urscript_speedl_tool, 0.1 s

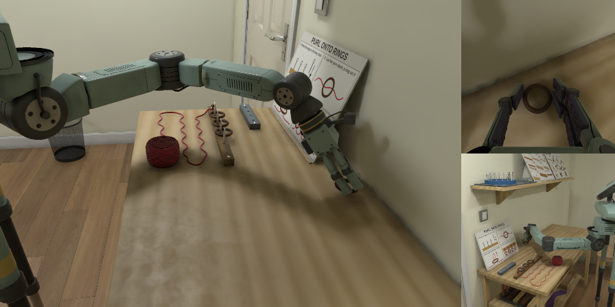R 293 415 641, 59 75 -30, -34 -11 -93, 53. Base. Camera 462, 2 49 87, 100 -4 0

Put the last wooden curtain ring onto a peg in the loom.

speedl(in_tool([0.035, -0.011, -0.196, 0.00, 0.00, 0.00]), a=5)
rq_move(146)
set_base([0.000, 0.000, 0.00])
